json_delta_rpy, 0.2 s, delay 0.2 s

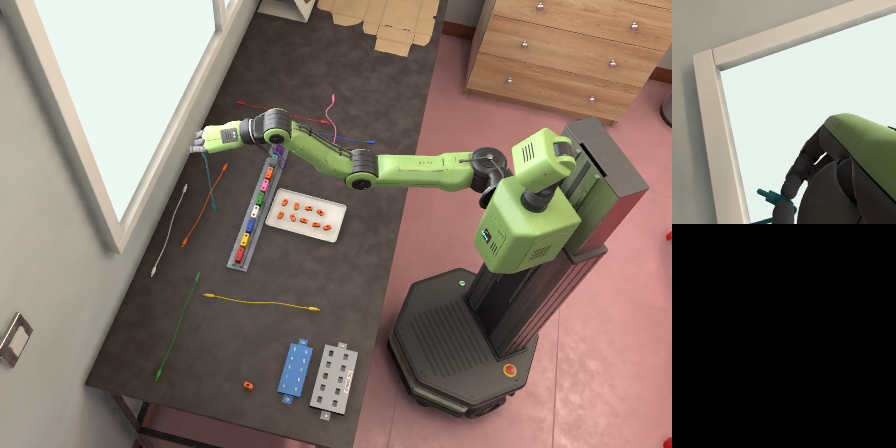R 779 -440 337, 42 -57 -71, 90 18 39, 0, tips 19 37 106, 19 55 106, 6 45 63, -10 43 56. Base. Camera 943 633 1669, -26 -47 -84, -93 37 7

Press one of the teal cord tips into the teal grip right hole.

{"arm": {"position": {"x": 0.5, "y": -1.5, "z": -5.6}, "rotation": {"roll": 0.1, "pitch": -0.4, "yaw": -0.2}}}
